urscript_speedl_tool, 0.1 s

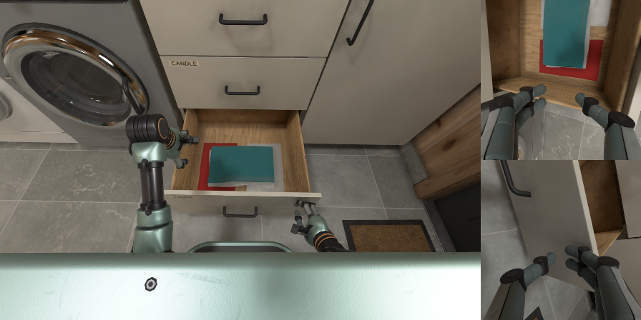R 199 694 204, -17 65 74, 22 -71 67, 13, tips 0 -16 145, 12 14 146, -12 14 146. L -184 593 375, 11 93 34, 2 34 -94, 44, tips 0 31 145, 12 -30 146, -12 -30 147. Base. Head 0 60. Camera 995, 0 87 50, 100 0 0

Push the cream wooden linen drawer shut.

speedl(in_tool([0.009, 0.024, 0.034, 0.00, 0.00, 0.00]), a=5) # right
rq_move(229) # right
set_thumb([0.000, 0.000, 0.000]) # right
set_index([0.000, 0.000, 0.000]) # right
set_middle([0.000, 0.000, 0.000]) # right
speedl(in_tool([0.000, 0.000, 0.000, 0.00, 0.00, 0.00]), a=5) # left
rq_move(167) # left
set_thumb([0.000, 0.000, 0.000]) # left
set_index([0.000, 0.000, 0.000]) # left
set_middle([0.000, 0.000, 0.000]) # left
set_base([0.000, 0.000, 0.00])
set_head([0.00, 0.00])
